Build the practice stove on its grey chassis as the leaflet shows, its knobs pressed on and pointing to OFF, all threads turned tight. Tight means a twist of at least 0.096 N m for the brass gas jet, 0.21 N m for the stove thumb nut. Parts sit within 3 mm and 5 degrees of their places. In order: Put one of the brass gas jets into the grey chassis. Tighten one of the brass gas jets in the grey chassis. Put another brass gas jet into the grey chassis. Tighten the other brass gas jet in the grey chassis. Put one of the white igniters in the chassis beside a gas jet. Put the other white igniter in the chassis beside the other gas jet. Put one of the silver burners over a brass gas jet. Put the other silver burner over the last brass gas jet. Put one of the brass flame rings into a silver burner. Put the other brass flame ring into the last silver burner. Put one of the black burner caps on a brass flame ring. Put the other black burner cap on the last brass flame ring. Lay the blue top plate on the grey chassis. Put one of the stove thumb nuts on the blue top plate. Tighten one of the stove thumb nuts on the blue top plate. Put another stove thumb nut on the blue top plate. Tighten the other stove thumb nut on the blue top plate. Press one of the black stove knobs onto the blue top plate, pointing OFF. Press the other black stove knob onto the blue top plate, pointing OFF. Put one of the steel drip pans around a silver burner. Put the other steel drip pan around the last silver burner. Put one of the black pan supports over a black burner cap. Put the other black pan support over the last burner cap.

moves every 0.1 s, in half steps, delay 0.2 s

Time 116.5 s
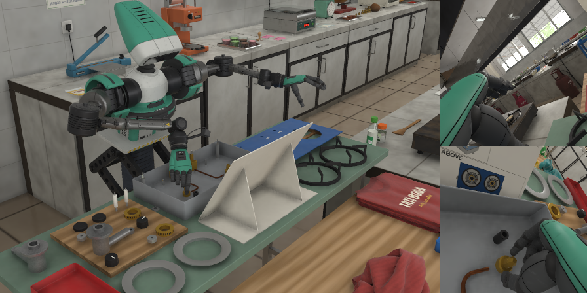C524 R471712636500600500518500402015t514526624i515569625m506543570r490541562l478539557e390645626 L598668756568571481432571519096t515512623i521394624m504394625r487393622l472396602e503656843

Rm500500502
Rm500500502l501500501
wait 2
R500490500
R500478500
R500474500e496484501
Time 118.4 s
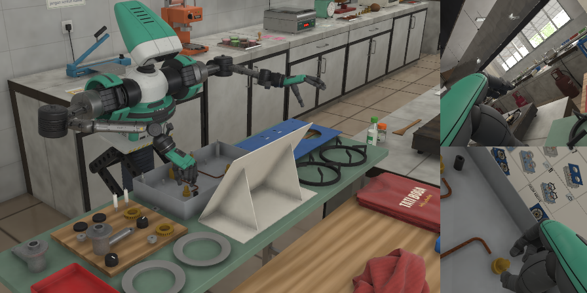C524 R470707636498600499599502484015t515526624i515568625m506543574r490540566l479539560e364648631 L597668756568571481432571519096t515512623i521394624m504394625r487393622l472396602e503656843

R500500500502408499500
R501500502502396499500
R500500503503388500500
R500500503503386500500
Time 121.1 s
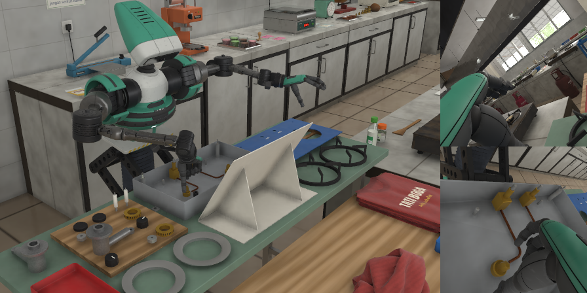C524 R471707636500600499505501600047t515502627i515584618m506544574r490540566l479539560e393650626 L597668756568571481432571519096t515512623i521394624m504394625r487393622l472396602e503656843

Rt500505493i501490498
Rt500511485i500495500
Rt500511484i500496500
Rt500509489
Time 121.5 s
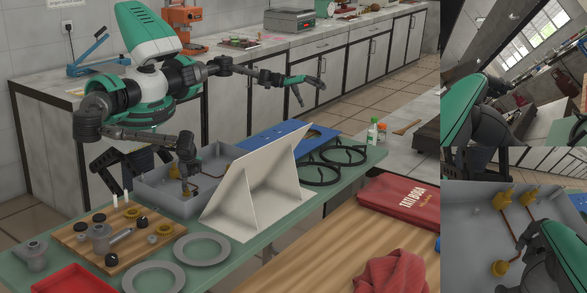C524 R471707636500600499505501600037t516506623i517572607m506544574r490540566l479539560e393650626 L597668756568571481432571519096t515512623i521394624m504394625r487393622l472396602e503656843

Rt501509495i500499500
Rt501506499i500499500
Rt500501499i501496499m500500499r500500499l500500499
Rt500498500i500499500m500500501r500500501l500499500
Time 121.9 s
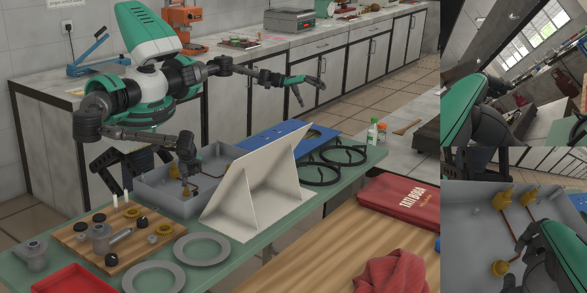C524 R471707636500600499505501600020t516521607i517568608m506544574r490540566l479539560e393650626 L597668756568571481432571519096t515512623i521394624m504394625r487393622l472396602e503656843

Rt501503500i500501500m500500501r500500501
Rt500505499i500498499m500500499r500500499l500500499
Rt500501500i500501500m499500500r500500499l500501500
Rt500501500m499500500
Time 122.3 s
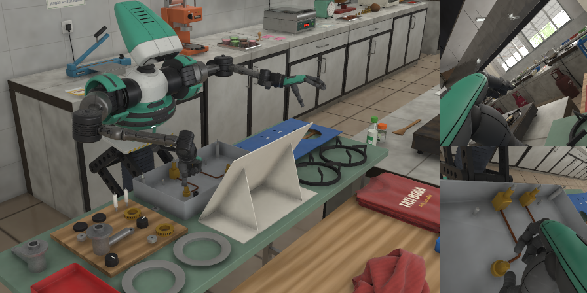C524 R471707636500600499505501600017t517523607i517567607m506543574r490540566l479539560e393650626 L597668756568571481432571519096t515512623i521394624m504394625r487393622l472396602e503656843

Rm500500501r500500501l500500501
hold
Rt500501500
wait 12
R500502500
R500508500
R500516500
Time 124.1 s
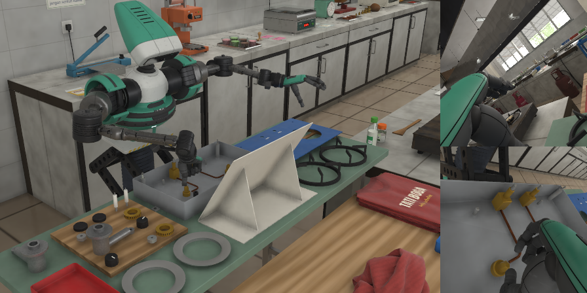C524 R471707636500600499505501600015t517526606i517568607m506543574r490540566l478539560e393650626 L597668756568571481432571519096t515512623i521394624m504394625r487393622l472396602e503656843

R500522500e503502500
R500524500e506502500
R500522500
R498522501
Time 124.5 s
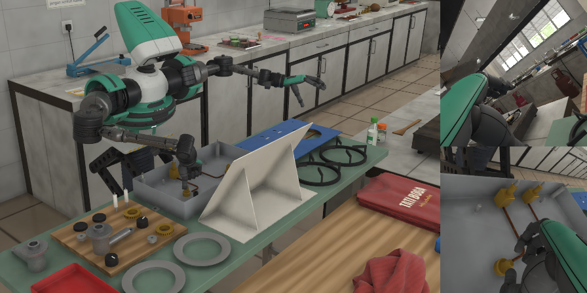C524 R471711636500600500505501600015t517526606i517568607m506543574r490540566l478539560e393651626 L597668756568571481432571519096t515512623i521394624m504394625r487393622l472396602e503656843

R499522498
R499520498
R500512500
hold
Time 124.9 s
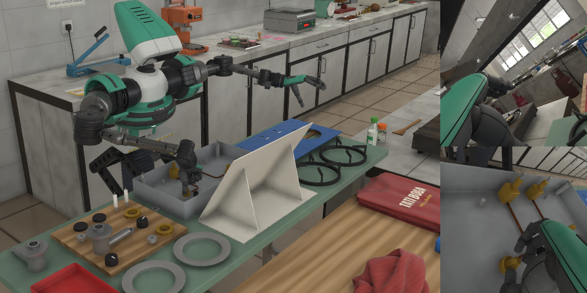C524 R471715636500600500505500600015t517526606i517568607m506543574r490540566l478539560e394652626 L597668756568571481432571519096t515512623i521394624m504394625r487393622l472396602e503656843

hold
hold
R500500500
R502500499
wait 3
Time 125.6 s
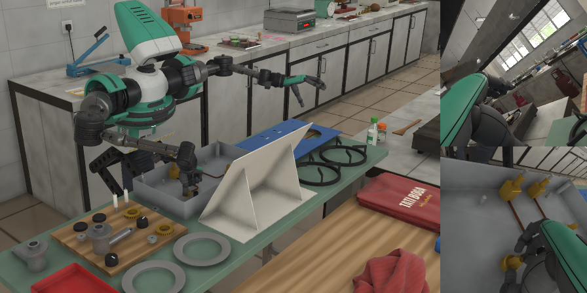C524 R471716636500600499505501600015t517526606i517568607m506543574r490540566l478539560e394653626 L597668756568571481432571519096t515512623i521394624m504394625r487393622l472396602e503656843

Rt500505500i500495500
hold
Ri501495500
Ri501495500
Rt501501500i501495500
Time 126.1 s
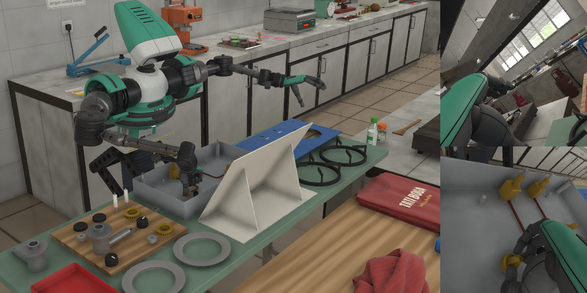C524 R471716636500600499505501600009t517530606i518564608m506543574r490540566l478539560e394653626 L597668756568571481432571519096t515512623i521394624m504394625r487393622l472396602e503656843

Rt500497500i500495500
Rt500498500i499500500
Rt501508497i501493496m500500498r500500498l501500499
Rt502517492i503486491m500500497r500500497l501500497
Rt502518491i504483489m500500497r500500497
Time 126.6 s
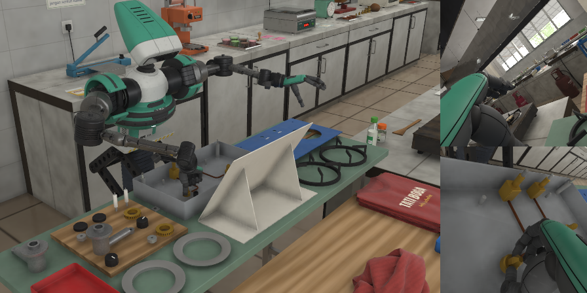C524 R471716636500600499505501600007t517529606i518559608m506543574r490540566l478539560e394653626 L597668756568571481432571519096t515512623i521394624m504394625r487393622l472396602e503656843

R500500500500502500500t502517491m500500497r500500497l501500497
R500500500500510500500t502519490i504481488m500500497r500500497
R502500499500520500500t503521488i505479486m500500497r500500497l500500498
R502500499500528500500t503521488m500500497r500500497l500500498
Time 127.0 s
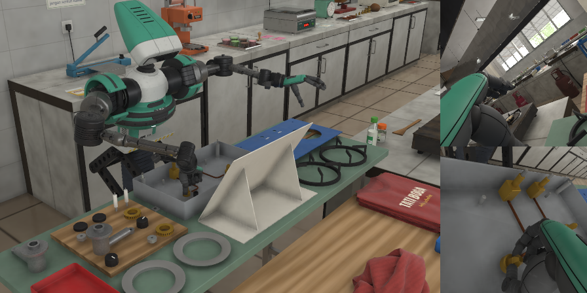C524 R471716636500600500506500600004t517532606i518559608m506544570r490540562l479539556e394653626 L597668756568571481432571519096t515512623i521394624m504394625r487393622l472396602e503656843

R502500499500532500500m500500497l500500498
R502500499500534500500m500500497r500501497l500501498
R502500499500534500500e469492500
R502500499500532500500i505479485m500501498l500501498
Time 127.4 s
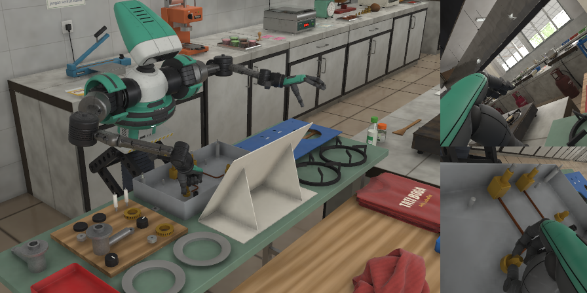C524 R471716636500600500526500597004t516533607i518559608m506544566r491540559l479539554e390653626 L597668756568571481432571519096t515512623i521394624m504394625r487393622l472396602e503656843

R502500499500532500500
R500500500500534500500m500501498r499501499l500501499
R500500500500534500500
R500500500500532500500
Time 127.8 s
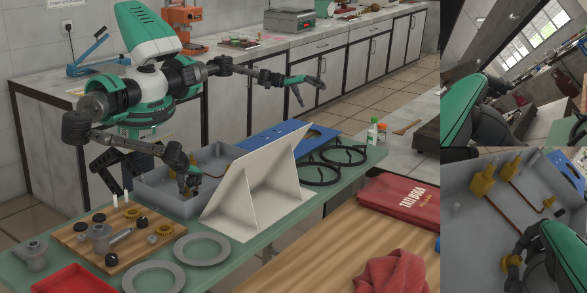C524 R471716636500600500545500589004t515533607i518559608m506544564r491541557l479541552e384652626 L597668756568571481432571519096t515512623i521394624m504394625r487393622l472396602e503656843

R499500498500530500500t507521487r500502499
R500500497499524498500
R500500497499516498500
hold
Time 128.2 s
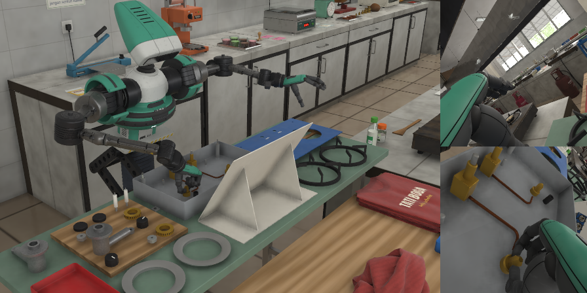C524 R471716636500600501566500575004t513533607i519559608m506545563r490542556l478541551e378652627 L597668756568571481432571519096t515512623i521394624m504394625r487393622l472396602e503656843

hold
R500500500498502501500t507516491i503484490
Rt502506497i501494497
Rt500499500i500501500
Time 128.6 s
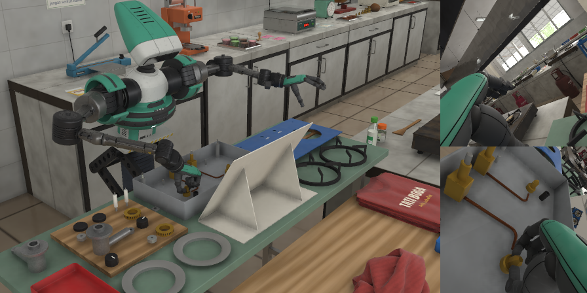C524 R471716636500600500569500572004t513533607i519559608m506545563r490543556l478541551e376652627 L597668756568571481432571519096t515512623i521394624m504394625r487393622l472396602e503656843

R499500498t500498500
Rt500497500i499502500
R500500500t500497500i499502500
Rt500495500i499507500m500500502r500499501l500499501
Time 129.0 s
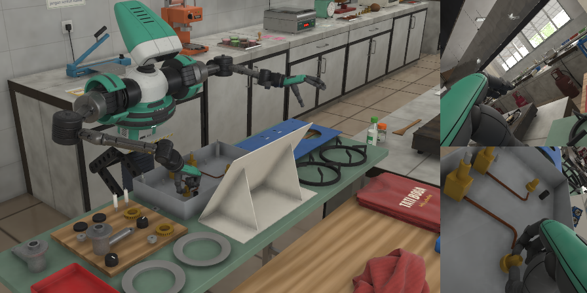C524 R471716636500600500570500571006t513531607i519560608m506545563r490543556l478541551e376652627 L597668756568571481432571519096t515512623i521394624m504394625r487393622l472396602e503656843

Rt502496500i499507500m500499506r500499502l500499504
Rt503497500m500498507r500498506l500499503
Rt503499500m500499507r500499504l501499506
Rm500500505r500497504l501499504
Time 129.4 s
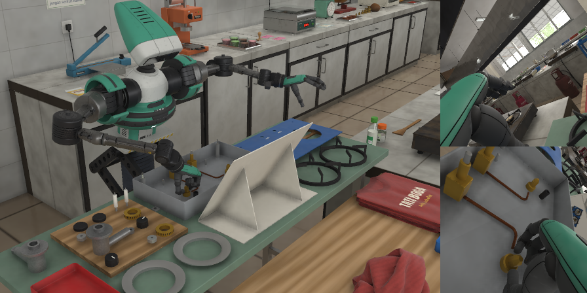C524 R471716636500600500570500571014t514526607i517567608m506544567r490542558l478540554e376652627 L597668756568571481432571519096t515512623i521394624m504394625r487393622l472396602e503656843

Rt501500500m500501504r500498503l501499504
Rr500499503
Ri500500499m500500501
hold
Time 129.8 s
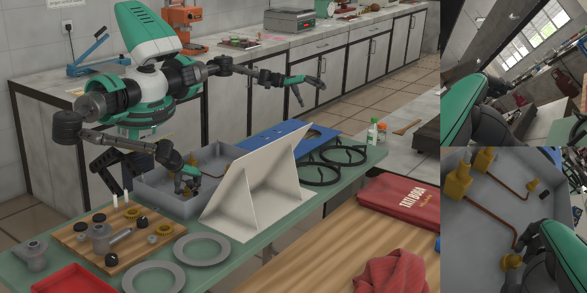C524 R471716636500600500570500571015t516526607i517568608m506544574r490539564l479539559e376652627 L597668756568571481432571519096t515512623i521394624m504394625r487393622l472396602e503656843

Rt501500500r500501501
hold
Rr500501501
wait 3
R500498500
R500484500
R500468500
R500458500e496482501
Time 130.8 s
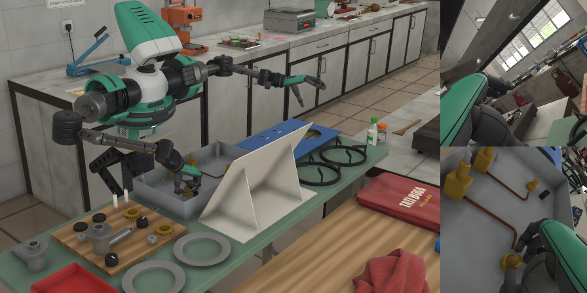C524 R471716636500600500570500571015t517525607i517568607m506544574r490540566l479539560e376652627 L597668756568571481432571519096t515512623i521394624m504394625r487393622l472396602e503656843

R498462501
R500474500
hold
hold
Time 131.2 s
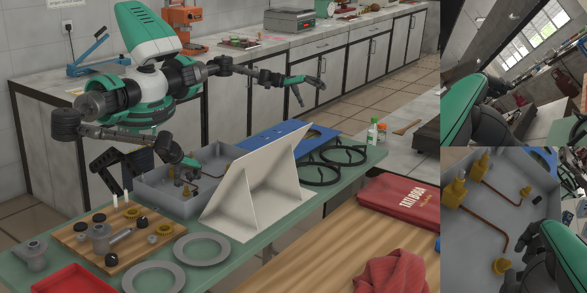C524 R471709636500600499570500571015t517525607i517568607m506544574r490540566l479539560e375650627 L597668756568571481432571519096t515512623i521394624m504394625r487393622l472396602e503656843

hold
Rt500500501i500501503
Rt500494508i498508511
Rt500481516i497522516
Rt500470515i499529512
